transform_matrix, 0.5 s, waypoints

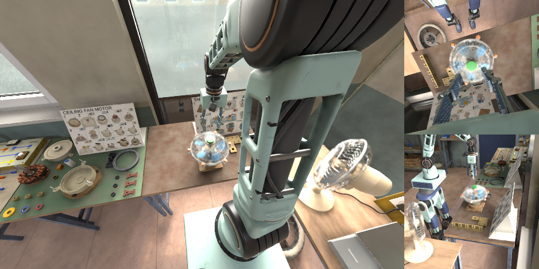R 440 -4 331, -1 0 -100, 0 100 0, 58. Base. Camera -3 121 789, 65 -12 -75, -18 -98 0
matrix: -1.000 0.001 -0.005 0.440 0.001 1.000 -0.001 -0.004 0.005 -0.001 -1.000 0.331; gripper: 0.058
base: 0.000 0.000 0.000

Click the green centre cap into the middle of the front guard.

done
